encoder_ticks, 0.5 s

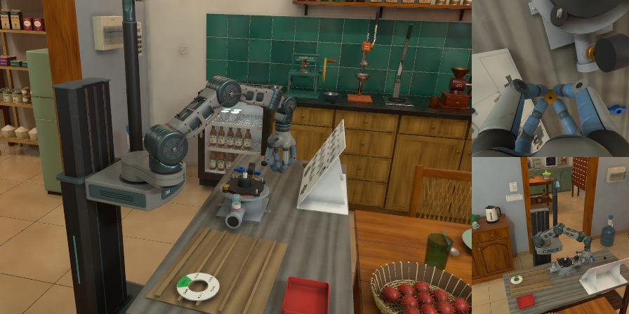R joints 28 -81 47 65 -1 68 -70, 501 323 115, 0 1 -100, -56 83 1, 20, tips 0 -19 156, 20 0 156, 0 20 156, -19 0 156. Torso joints 583. Base. Camera 816 -1187 705, -30 89 -34, 94 33 3
2364,1124,2580,2784,2038,2824,1254,20,0,-19,156,20,0,156,0,20,156,-19,0,156,583,0,0,2048

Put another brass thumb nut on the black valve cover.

2484,1034,2464,2907,2036,2820,662,5,0,-7,150,0,0,146,0,0,145,0,0,146,581,0,0,2048
